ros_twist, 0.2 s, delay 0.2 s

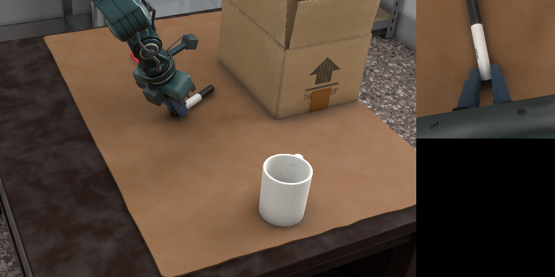R 618 -10 22, 41 23 -88, 49 -87 0, 17. Camera 177 -998 730, 38 72 -59, 90 -43 5

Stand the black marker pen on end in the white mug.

twist: {linear: {x: 0.000, y: -0.005, z: 0.045}, angular: {x: -0.15, y: 0.04, z: 0.13}}
gripper: {position: 0.000}
